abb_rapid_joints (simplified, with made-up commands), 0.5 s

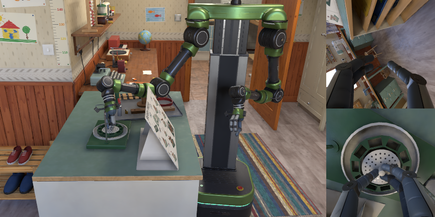R joints 53 37 72 39 -104 101, 488 -673 56, -2 -3 -100, -80 -60 3, 1, tips 0 -11 145, 12 10 147, -12 5 146. L joints -51 -20 129 -21 -104 16, 381 10 23, 79 -19 -59, -44 49 -75, 30, tips 0 24 145, 12 -23 146, -12 -23 146. Torso joints 550. Base. Camera 1895 -240 790, -91 -10 -39, -11 99 2
T_ROB_R: MoveAbsJ [53.2,36.6,72.5,39.1,-103.8,101.3], v10, fine, tool0;
T_ROB_R: g_MoveTo 1.3;
T_ROB_R: Set_thumb [0.0,-11.0,144.9];
T_ROB_R: Set_index [11.5,10.3,147.0];
T_ROB_R: Set_middle [-11.5,4.5,146.0];
T_ROB_L: MoveAbsJ [-50.6,-19.7,129.2,-21.0,-103.5,16.3], v10, fine, tool0;
T_ROB_L: g_MoveTo 29.8;
T_ROB_L: Set_thumb [0.0,24.1,145.3];
T_ROB_L: Set_index [11.5,-22.9,146.1];
T_ROB_L: Set_middle [-11.5,-22.9,146.1];
Set_torso [550.4];
Set_base [0.0,0.0,0.0];

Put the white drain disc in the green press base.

T_ROB_R: MoveAbsJ [53.2,36.6,71.7,39.0,-103.2,100.7], v20, fine, tool0;
T_ROB_R: g_MoveTo 0.0;
T_ROB_R: Set_thumb [0.0,-8.9,144.9];
T_ROB_R: Set_index [11.5,6.8,146.0];
T_ROB_R: Set_middle [-11.5,3.7,145.2];
T_ROB_L: g_MoveTo 30.3;
T_ROB_L: Set_thumb [0.0,24.5,145.1];
T_ROB_L: Set_index [11.5,-23.2,146.2];
T_ROB_L: Set_middle [-11.5,-23.2,146.2];
Set_base [-0.2,0.2,0.0];
